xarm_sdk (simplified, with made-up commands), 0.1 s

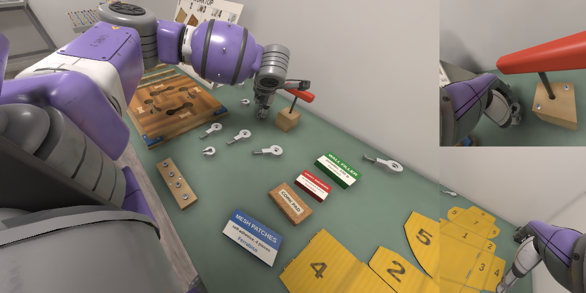R 277 -417 284, 0 0 -100, 99 -17 0, 96, tips 15 -12 123, 21 106 124, 4 106 125, -13 107 122. L 559 350 20, 0 0 -100, -74 -67 0, 22, tips 16 -27 124, 24 -65 125, 6 -64 125, -10 -40 63. Base. Head 53 49. Camera 155 62 378, 39 52 -76, 80 -60 0
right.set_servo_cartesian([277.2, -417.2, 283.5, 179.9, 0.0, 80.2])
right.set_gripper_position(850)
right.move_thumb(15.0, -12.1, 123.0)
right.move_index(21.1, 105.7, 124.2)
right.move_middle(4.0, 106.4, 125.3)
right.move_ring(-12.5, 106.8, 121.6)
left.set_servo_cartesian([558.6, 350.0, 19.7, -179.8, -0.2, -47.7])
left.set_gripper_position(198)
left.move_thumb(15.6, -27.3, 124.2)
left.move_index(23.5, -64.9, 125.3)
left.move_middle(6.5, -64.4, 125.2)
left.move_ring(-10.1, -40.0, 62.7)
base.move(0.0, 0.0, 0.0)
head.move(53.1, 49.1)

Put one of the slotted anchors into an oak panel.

right.move_thumb(14.9, -12.0, 123.1)
right.move_index(21.1, 105.6, 124.3)
right.move_middle(3.9, 106.3, 125.3)
right.move_ring(-12.6, 106.7, 121.6)
left.set_servo_cartesian([558.6, 350.0, 26.7, -179.8, -0.2, -47.7])
left.set_gripper_position(65)
left.move_thumb(16.4, -38.6, 121.5)
left.move_index(22.6, -58.1, 123.4)
left.move_middle(6.3, -59.3, 123.3)
left.move_ring(-10.1, -40.0, 60.4)
base.move(-0.2, 0.2, 0.0)
head.move(53.0, 49.1)
